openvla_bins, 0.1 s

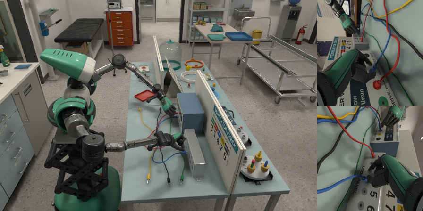R 137 249 1274, 66 66 35, 10 -54 84, 2, tips 11 38 121, 15 65 125, 6 44 75, -10 41 64, -22 39 58. L 106 67 1555, 66 63 41, -3 -53 85, 12, tips 15 -28 124, 15 -66 125, 6 -43 74, -10 -40 66, -22 -39 60. Base. Camera 953, 1 -85 -53

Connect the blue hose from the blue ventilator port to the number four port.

128 128 128 128 128 128 80 129 127 128 128 128 128 128 128 128 128 127 129 128 128 128 128 128 128 128 128 128 32 128 128 128 128 128 128 128 128 128 128 128 128 128 128 128 128 128 128
